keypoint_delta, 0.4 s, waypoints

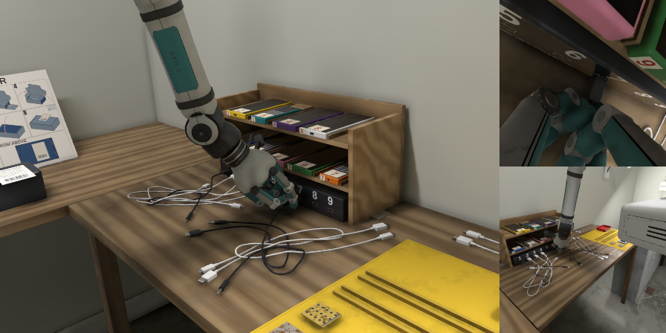R 49 443 969, 62 78 10, 25 -8 -97, 4, tips 0 -3 140, -21 7 91, 7 12 148, 13 3 116, 10 -9 115. Base. Camera 459, -2 34 94, 100 7 0

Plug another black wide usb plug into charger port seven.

R500500500497501506500501497t500497501i501500502m502502500r499494495l502504496 B500500500
